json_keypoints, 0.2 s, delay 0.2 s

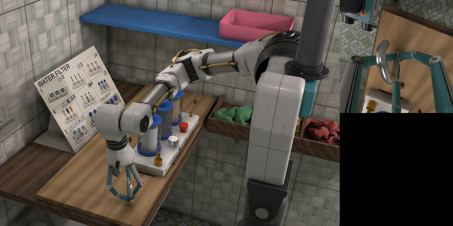R 407 -51 834, -12 -12 -99, 98 -19 -10, 6, tips 0 -7 199, 9 5 198, -9 6 199. Base. Camera -25 841 1702, 29 -82 -50, -93 -36 5
{"arm": {"points": [421.9, -36.8, 952.6, 394.3, -48.8, 835.7, 420.1, -53.9, 833.1], "thumb": [0.0, -7.3, 198.8], "index": [9.3, 5.3, 198.4], "middle": [-9.4, 5.7, 199.3]}, "base": [0.0, 0.0, 0.000]}

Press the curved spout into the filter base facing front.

{"arm": {"points": [420.4, -62.1, 1034.2, 396.6, -75.5, 916.9, 416.4, -77.9, 914.9], "thumb": [0.0, 3.9, 194.7], "index": [-3.7, -1.6, 193.4], "middle": [4.7, -3.1, 193.2]}, "base": [0.0, 0.1, 0.000]}
